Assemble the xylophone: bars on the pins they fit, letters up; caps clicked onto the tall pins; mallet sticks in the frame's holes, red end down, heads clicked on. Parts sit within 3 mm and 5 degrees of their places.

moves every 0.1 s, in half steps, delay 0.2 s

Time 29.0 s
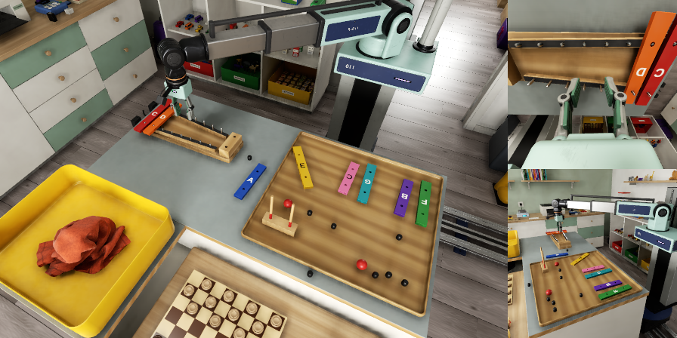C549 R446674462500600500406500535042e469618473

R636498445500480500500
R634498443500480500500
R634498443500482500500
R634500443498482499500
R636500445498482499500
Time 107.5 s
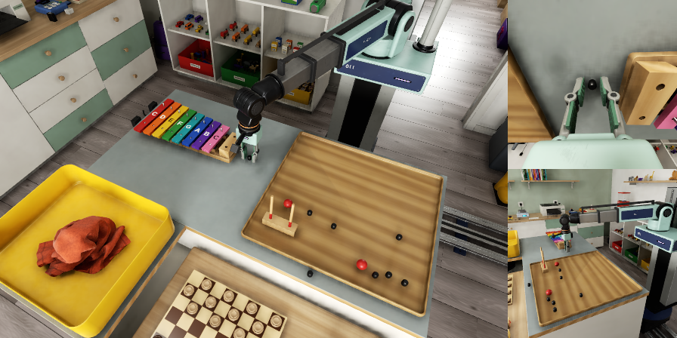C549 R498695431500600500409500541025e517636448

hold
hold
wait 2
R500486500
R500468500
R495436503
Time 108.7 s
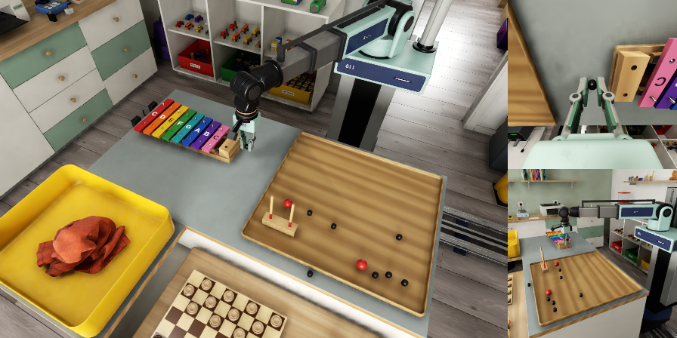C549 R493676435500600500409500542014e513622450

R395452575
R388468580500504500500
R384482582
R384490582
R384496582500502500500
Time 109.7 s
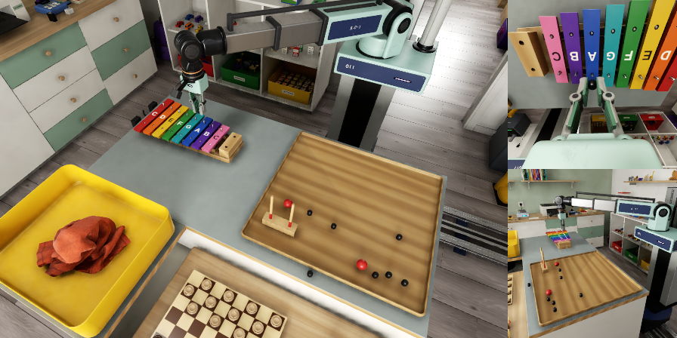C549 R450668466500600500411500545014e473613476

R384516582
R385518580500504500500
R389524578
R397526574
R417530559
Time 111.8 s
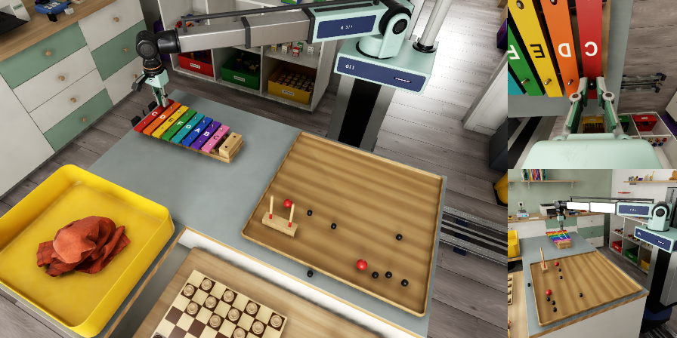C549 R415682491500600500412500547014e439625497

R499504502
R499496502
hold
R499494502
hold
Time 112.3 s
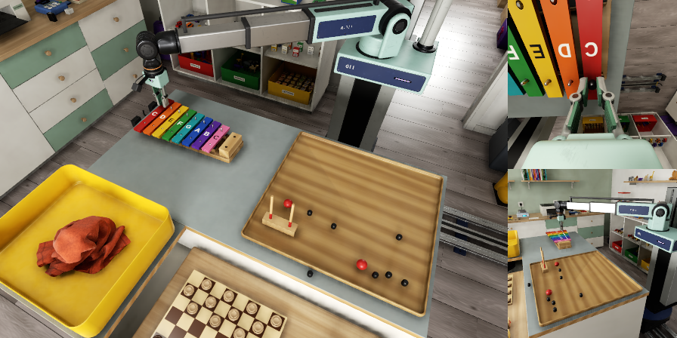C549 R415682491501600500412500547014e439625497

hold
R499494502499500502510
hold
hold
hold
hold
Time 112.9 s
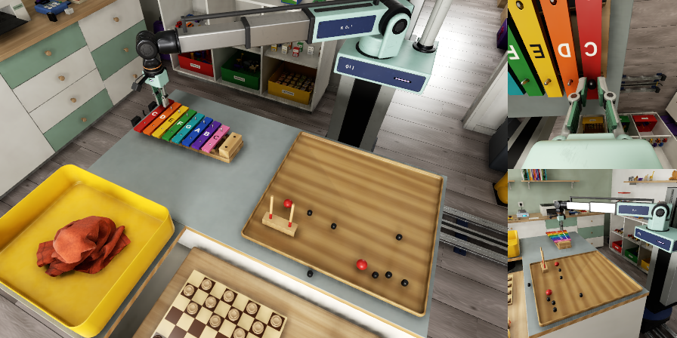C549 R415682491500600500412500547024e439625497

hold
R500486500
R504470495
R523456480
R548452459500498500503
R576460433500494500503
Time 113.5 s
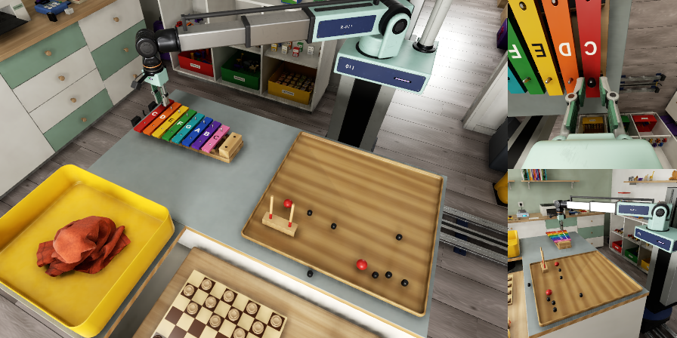C549 R416678490500600499412500547024e440621497

R596472415501492498503
R606484405501490498500
R608490402500490500500
R611492402500490500500
R611494402500490500500
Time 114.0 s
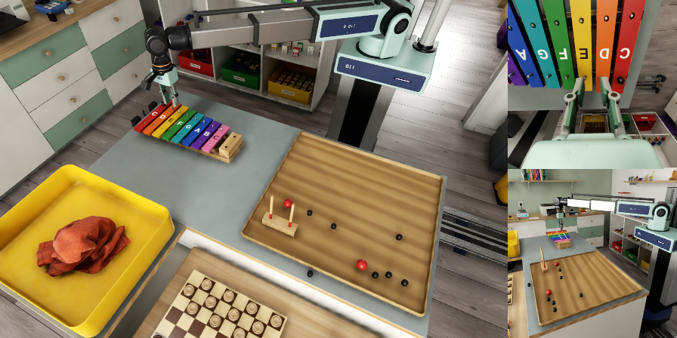C549 R431673476500600500410500543027e457616483

R611496402500490500500
R611498402500490500500
R611500402500488500500
R612500400498488499500
R612502400498488499500
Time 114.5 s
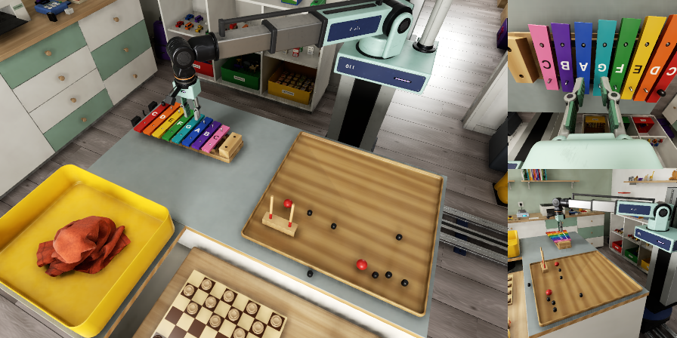C549 R455672454500600500407499536027e477616466

R612502400498490499500
R611502402500490500500
R611502402500490500500
R611502402500490500500
R611504402498490499500
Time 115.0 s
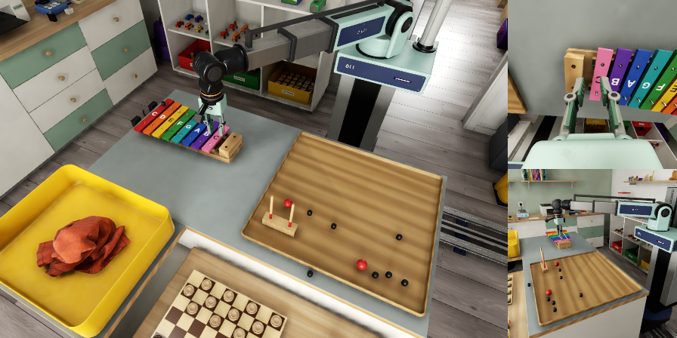C549 R477672434499600500404499529027e498616449

R612504400498490499500
R612504400498490499500
R612504400498490499500
R611506402500490500500
R611508402500488500500
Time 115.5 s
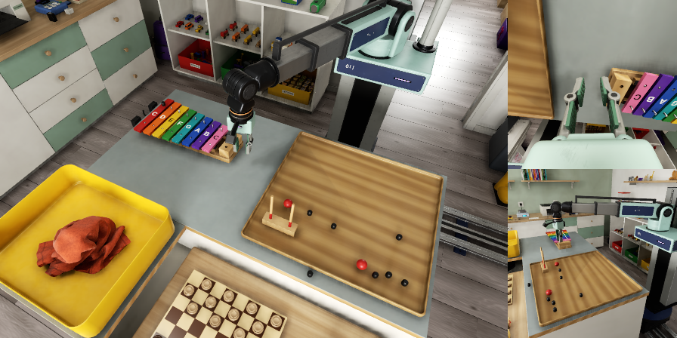C549 R500673414500600500402500522027e517617432

R611510402500488500500
R611512402498490499500
R611514402500490497500
R611516402500490497500
R610520403498490499500
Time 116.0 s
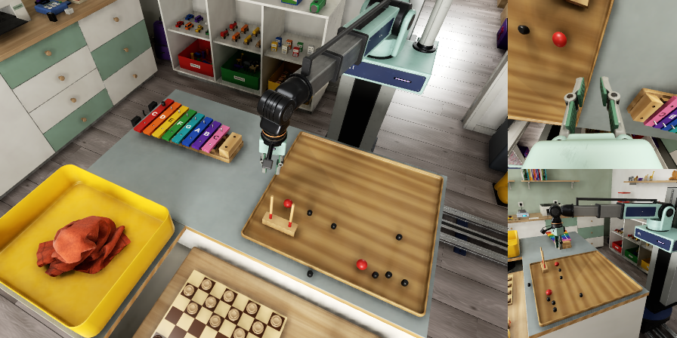C549 R519674396499600500401499515027e536619415

R601526412500490500500
R588532422500492500500
R563532443500494500500
R540530466
R521520483498498499500
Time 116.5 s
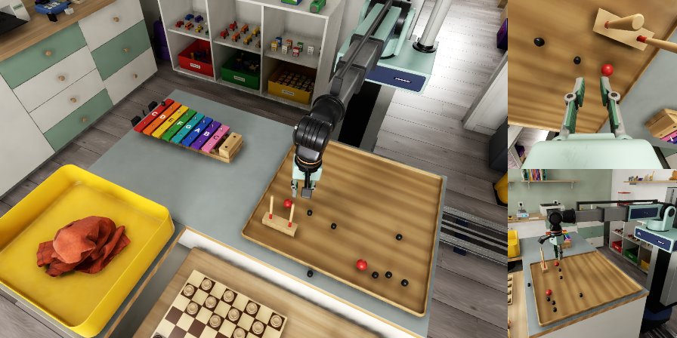C549 R541680377500600501400499508027e552623399

hold
hold
hold
hold
R500518500
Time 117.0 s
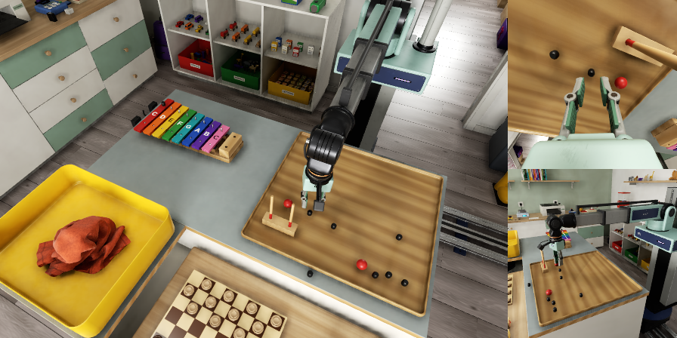C549 R543682375500600500400500507027e554625397

R500536500
R503552500
R501556498
R501548498
R500536500
R500520500
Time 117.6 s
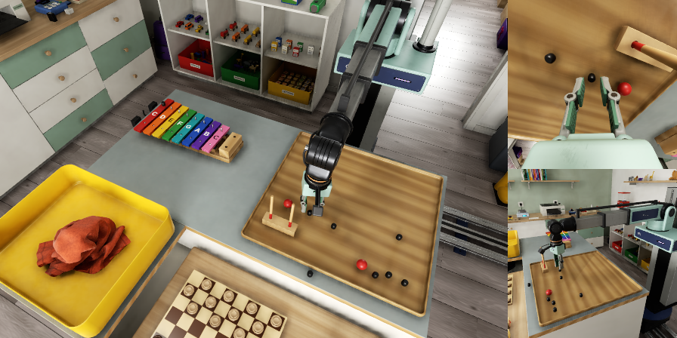C549 R544691374500600500400500508027e554633397

hold
hold
hold
R500500500500500500473
hold
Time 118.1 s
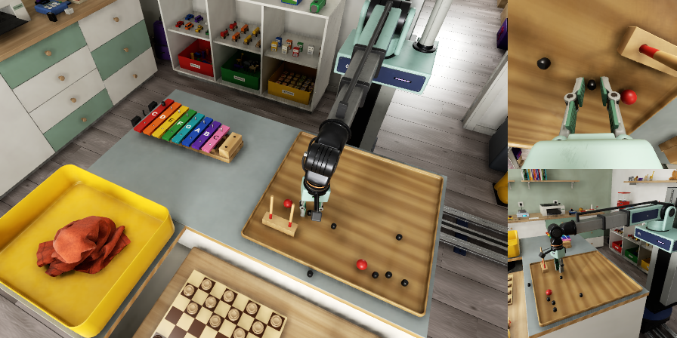C549 R544694374500600500400500508027e554635397

hold
hold
hold
hold
R500484500
R498468503
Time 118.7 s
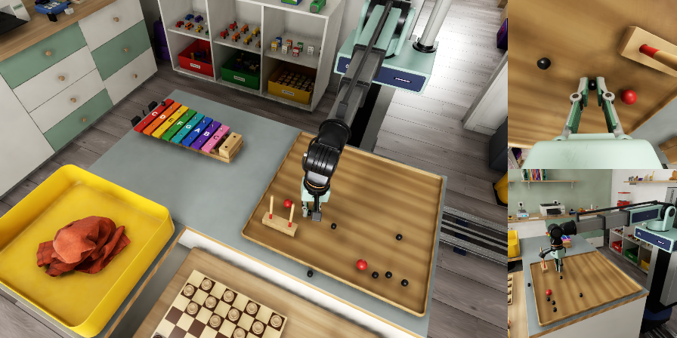C549 R543694374500600500400500508013e554635397

R484446518500502500500
R463432534500504500500
R437432557500506500500
R416444577500508500500
R401458590500510500500
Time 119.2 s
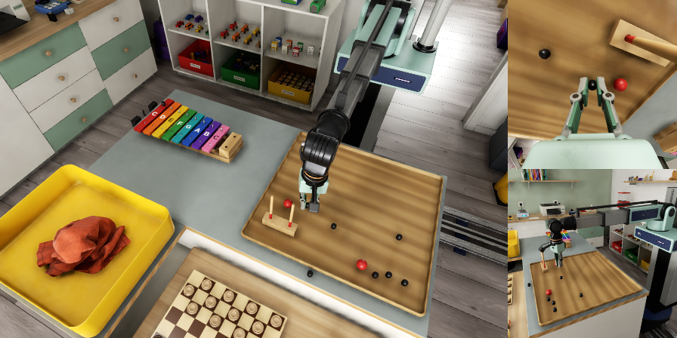C549 R539684379500600500400500509013e550627401

R394470598500512500500
R392476598502512501500
R390480599502512501500
R390484599502510501500
R390486599500510500500
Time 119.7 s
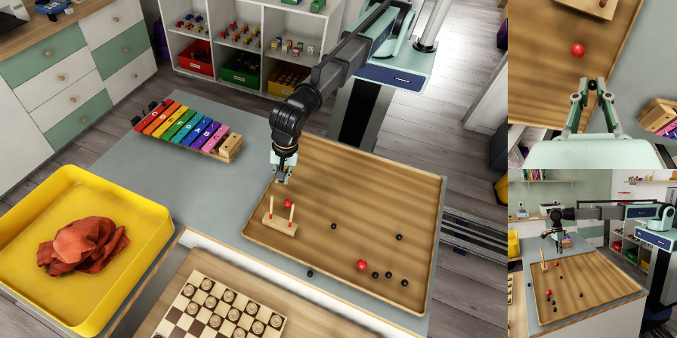C549 R518677398500600500401500517013e533621418

R390490599500510500500
R390490599500512500500
R390492599502512501500
R390492599502512501500
R389494601502510501500
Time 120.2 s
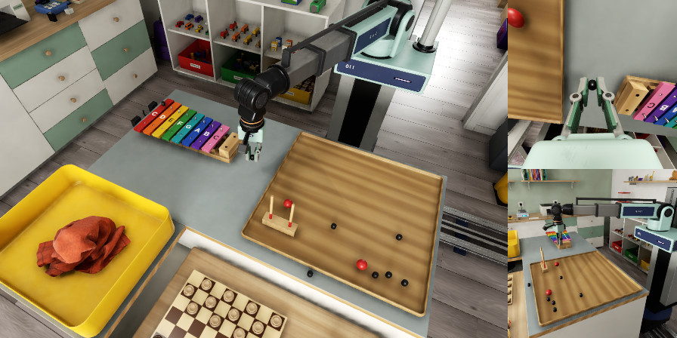C549 R494675420501600500403501525013e514619436

R389494601502510501500
R389494601500510500500
R390494599500512500500
R390496599500512500500
R392496601502512501500
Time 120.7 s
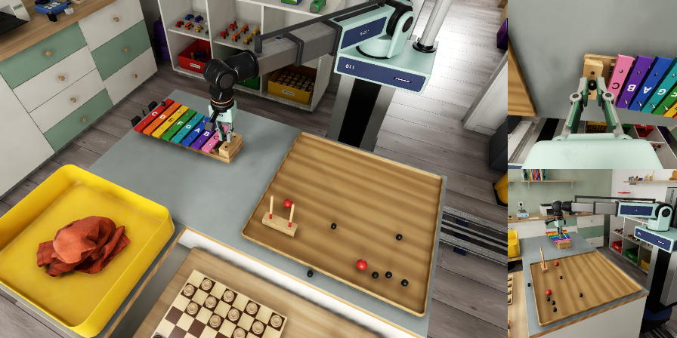C549 R472673440501600500405501532013e495618453

R391498602502510501500
R391498602502510501500
R389500601500510500500
R389502601500512500500
R390502599502512501500
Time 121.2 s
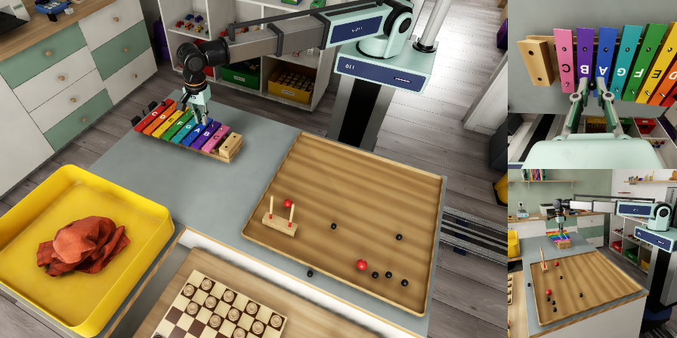C549 R451673461501600500408501539013e475617470

R390504599502512501500
R394508595502510501500
R401512590500510500500
R419518573
R440520557500506500500
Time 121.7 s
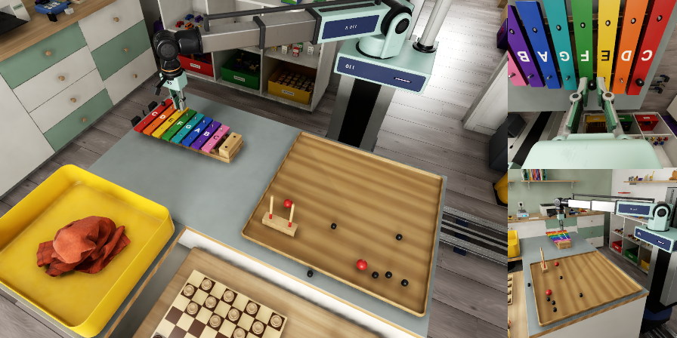C549 R430674480501600500411501546013e455618486

R463518534
R481512518
hold
hold
hold
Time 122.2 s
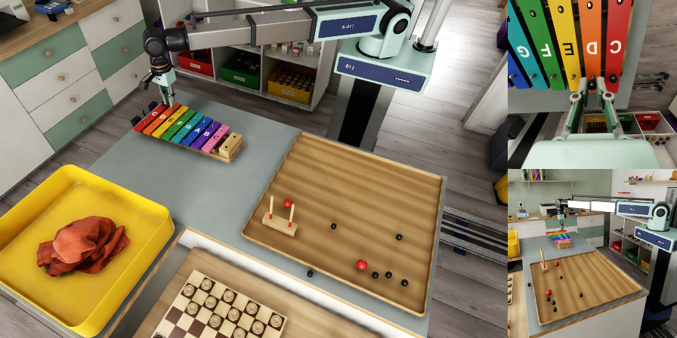C549 R423677486501600500412501548013e447621493

R500506500
R500510500
R500516500
R500520500
R500522500
R500524500
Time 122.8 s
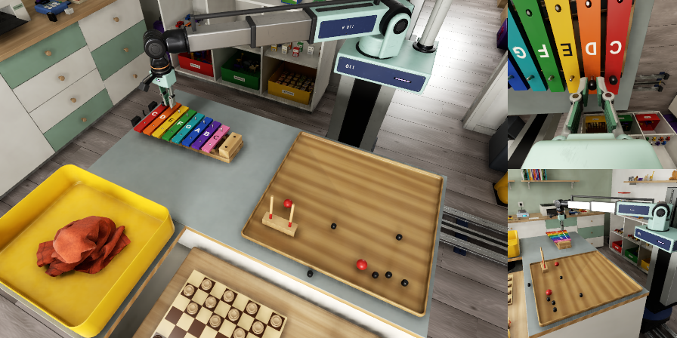C549 R423680486501600500412501548013e447623493

R500524500
R500524500
hold
hold
R500504500500500500500
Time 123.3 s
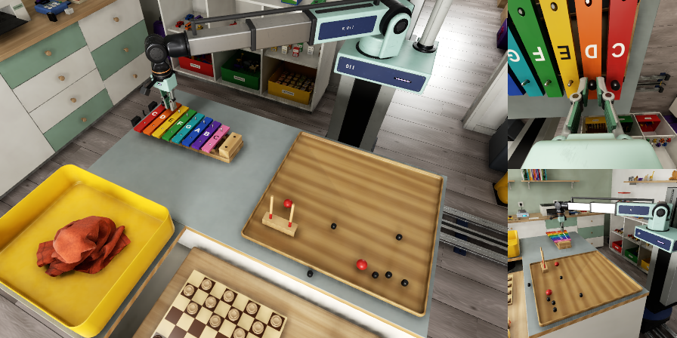C549 R423682486500600500412500548013e447626493

R500498500
R499496502
hold
hold
R500496500502500501510
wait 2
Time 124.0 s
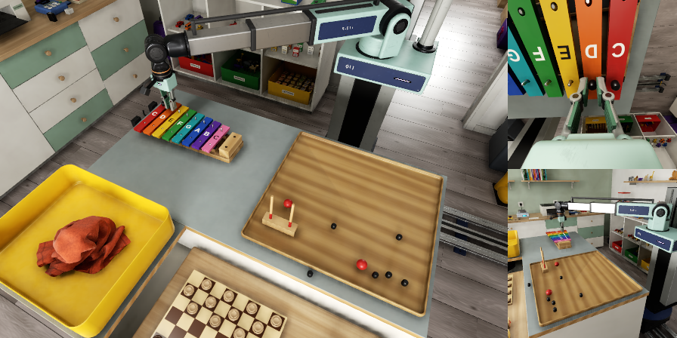C549 R423682486501600500412501548013e447625493

R500498500
hold
hold
R500486500
R505470497
R523456480500498500500
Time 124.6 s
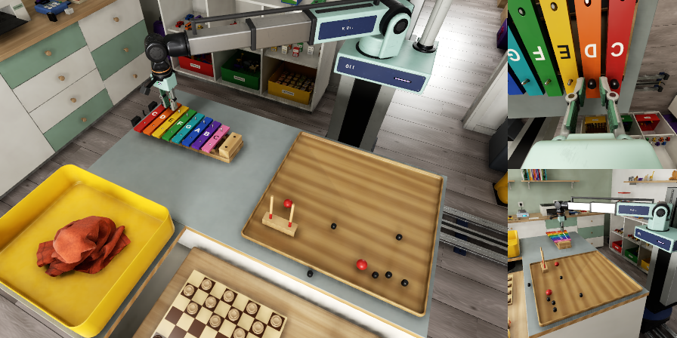C549 R423681486500600500412500548023e447624492

R548452459500496500500
R575460434500492500500
R594472417500490500503
R603484408500488500500
R609490405500486500500
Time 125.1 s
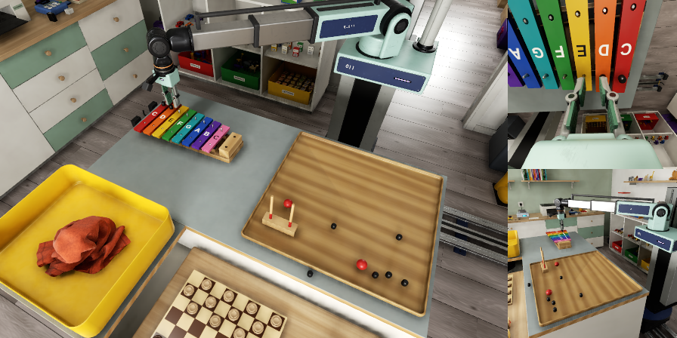C549 R433673477500600500411500545023e457617485

R610492403498486499500
R611494402498486499500
R611496402498488499500
R611498402500488500500
R610500403500488500500
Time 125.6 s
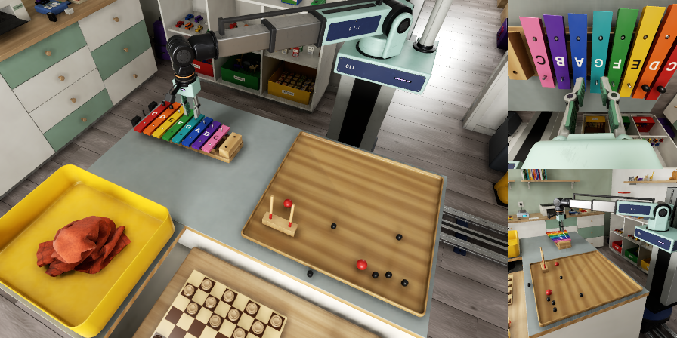C549 R455672457500600500407500536026e477616469

R610500403500486500500
R610500403498486499500
R611500402498486499500
R613502403498488499500
R613502403500488500500
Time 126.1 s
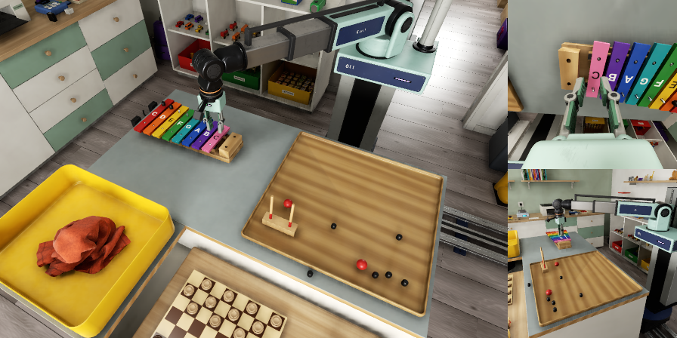C549 R474672440500600500404500528026e497616452

R610502403500488500500
R610502403500486500500
R610504403498486499500
R611504402498486499500
R611504402498488499500
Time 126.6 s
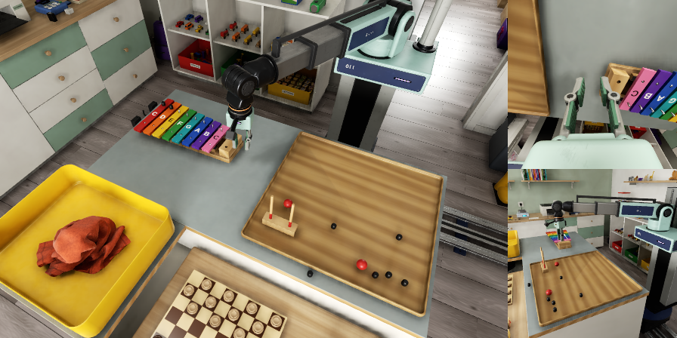C549 R496672420499600500402499520026e517616435

R611504402498488499500
R610506403500488500500
R610506403500486500500
R611508402501486498500
R611508402500486497500
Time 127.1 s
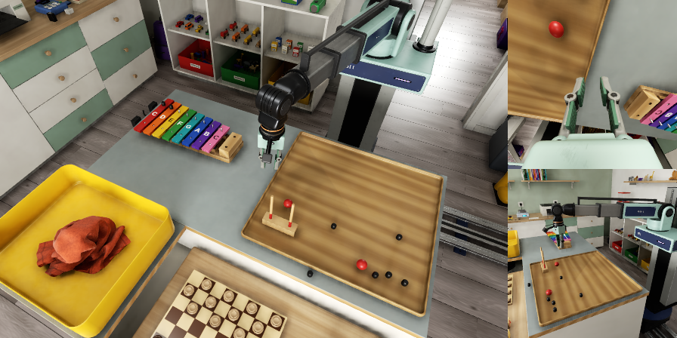C549 R518673400499600500401499511026e535617418

R611510402498486499500
R610514403498486499500
R611516405498488499500
R609520405500488500500
R601526412500488500500
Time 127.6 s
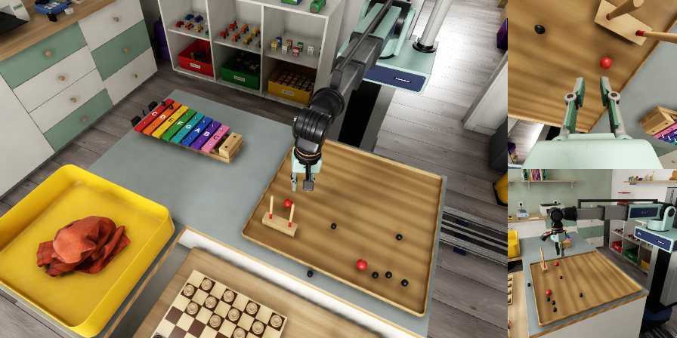C549 R540675380500600500400500501026e554619400

R588530424500490500500
R564532446498492499500
R540528466
R519520482
hold
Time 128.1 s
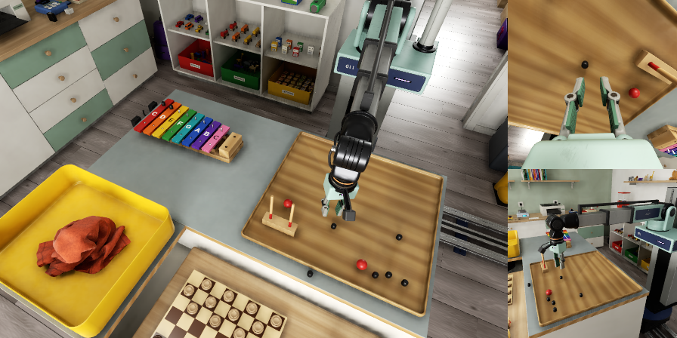C549 R559681364500600500400500494026e567624387

hold
hold
hold
R502518501
R502536501
R503552500
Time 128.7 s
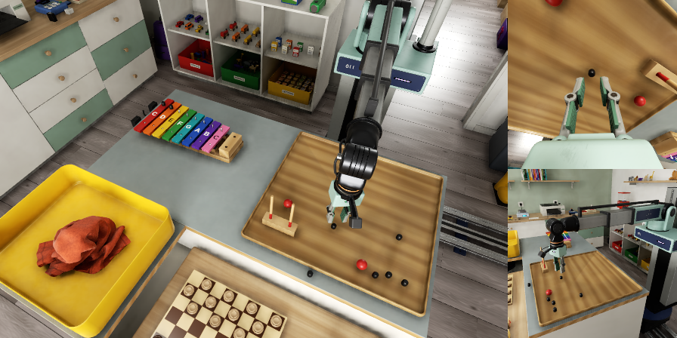C549 R560682363500600500400500494026e568626387

R501556498
R501548498
R500536500
R500520500
hold
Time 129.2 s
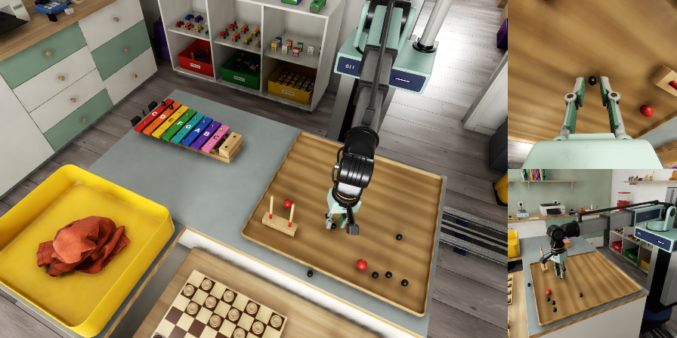C549 R560692363500600500400500494026e568634387

hold
hold
R500500500500500500473
hold
hold
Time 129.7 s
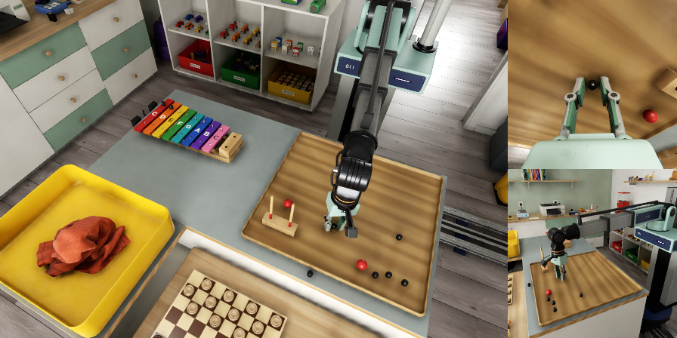C549 R560694363500600500400500494026e568635387

hold
hold
hold
R500484500
R498468503
R482446516500502500500
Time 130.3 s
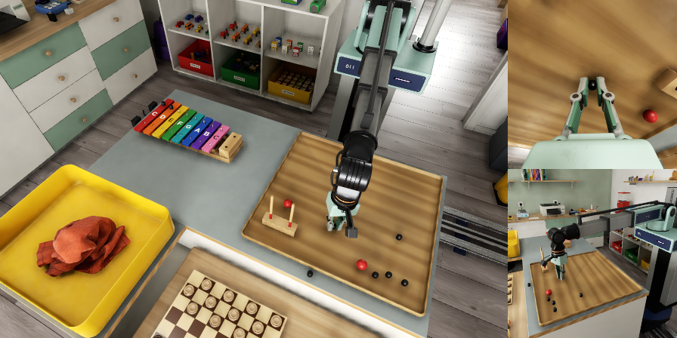C549 R560693363500600500400500494013e568635387

R463434534500504500500
R437434557500508500500
R416446577500512500500
R402460588500514500500
R394470595502514501500
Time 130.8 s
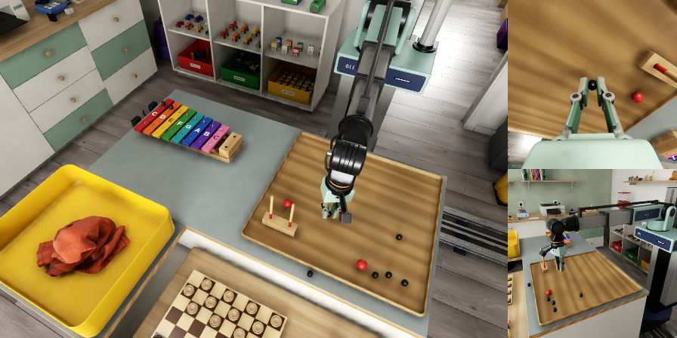C549 R552682370500600499400500497013e561625394

R392476598502514501500
R392480598502514501500
R392484598500514500500
R392486598500512500500
R390488599500514500500
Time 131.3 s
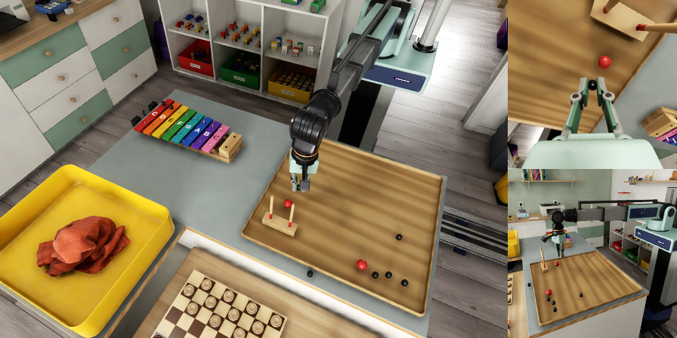C549 R528676392500600499400500508013e543620411

R390490599502514501500
R390492599502514501500
R392492598502514501500
R392494598502514501500
R390494599500514500500
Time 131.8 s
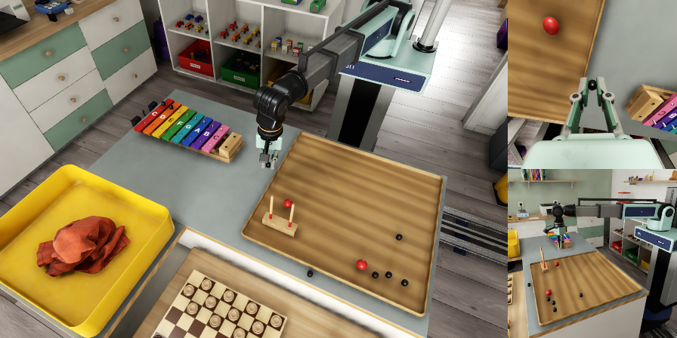C549 R507674412500600500402500518013e525619429

R390494599500514500500
R390494599500514500500
R392496598502512501500
R390496597502514501500
R389496598502514501500
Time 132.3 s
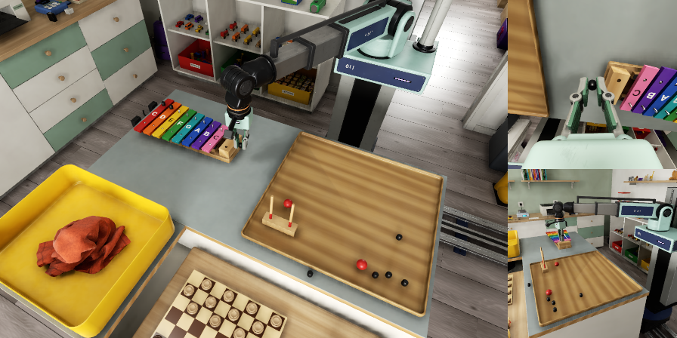C549 R485674432500600500404501527013e506618446

R390496599502514501500
R390498599500514500500
R392500598500514500500
R392500598500514500500
R390502599502512501500
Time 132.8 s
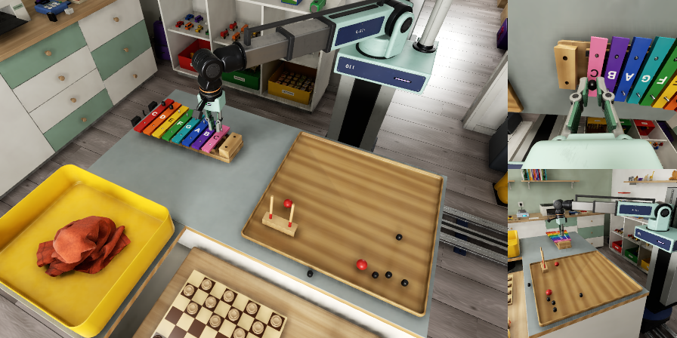C549 R463673452501600499407501536013e486617463

R390502599502512501500
R392506598502514501500
R394508595500514500500
R402512588500512500500
R419516573502510501500
